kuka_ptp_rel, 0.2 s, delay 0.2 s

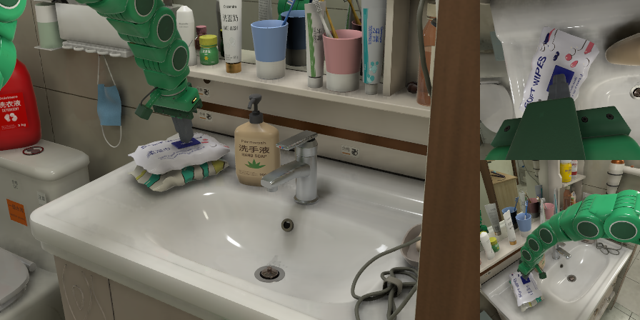R joints -3 14 -9 20 21 11 -3, 791 167 891, 34 9 -94, 12 -99 -5, 0. Camera -222 -744 1416, 73 55 -40, 59 -81 -4

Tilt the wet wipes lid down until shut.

PTP_REL {A1 -1.01, A2 -1.75, A3 0.58, A4 1.18, A5 0.02, A6 0.33, A7 -1.01}
GRIP(57.5)
